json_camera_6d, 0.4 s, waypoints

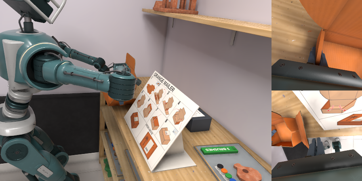R -76 57 1169, -4 73 69, 29 66 -69, 5. L -136 -18 1539, 47 75 47, 30 37 -88, 9. Base. Camera 1408, 8 -93 -37
{"right": {"position": [-0.076, 0.057, 1.169], "rotation": [0.955, -0.173, 0.239, 0.293, 0.665, -0.687], "gripper": 0.005}, "left": {"position": [-0.136, -0.018, 1.539], "rotation": [0.833, -0.551, 0.047, 0.296, 0.373, -0.879], "gripper": 0.009}, "base": [0.000, 0.000, 0.000]}

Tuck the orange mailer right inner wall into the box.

{"right": {"position": [-0.083, 0.092, 1.213], "rotation": [0.956, -0.178, 0.235, 0.282, 0.784, -0.553], "gripper": 0.015}, "left": {"position": [-0.137, -0.010, 1.545], "rotation": [0.829, -0.557, 0.043, 0.297, 0.375, -0.878], "gripper": 0.008}, "base": [0.000, 0.000, 0.000]}
